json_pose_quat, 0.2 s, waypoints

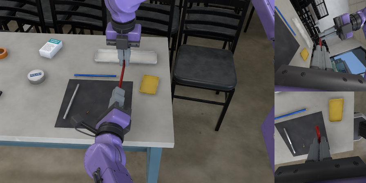R 528 -330 158, 0 0 -100, -100 0 0, 6. L 528 -198 150, 0 -100 0, -57 0 82, 2. Camera 434 296 693, 6 -68 -73, -100 -10 1
{"right": {"position": [0.528, -0.330, 0.158], "rotation": [0.000, -0.707, 0.707, 0.001], "gripper": 0.006}, "left": {"position": [0.528, -0.198, 0.150], "rotation": [0.674, 0.676, -0.210, 0.209], "gripper": 0.002}}

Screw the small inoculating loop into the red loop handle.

{"right": {"position": [0.527, -0.329, 0.159], "rotation": [0.001, -0.703, 0.711, 0.002], "gripper": 0.000}, "left": {"position": [0.528, -0.197, 0.150], "rotation": [0.570, 0.569, -0.419, 0.419]}}
